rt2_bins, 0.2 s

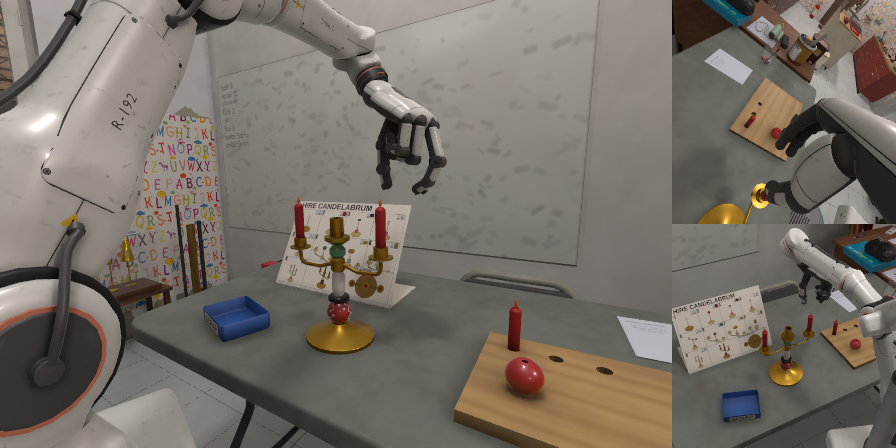R 631 166 347, -5 9 -99, 28 -95 -10, 52, tips 21 29 177, 33 103 178, 8 103 178, -14 57 94, -30 56 85. Base. Camera 127 -311 378, 57 81 -16, 82 -58 -3

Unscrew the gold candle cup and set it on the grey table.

0 105 158 131 130 129 85 157 128 128 128 128 128 128 128 128 128 128 128 128 128 128 128 128 128 128
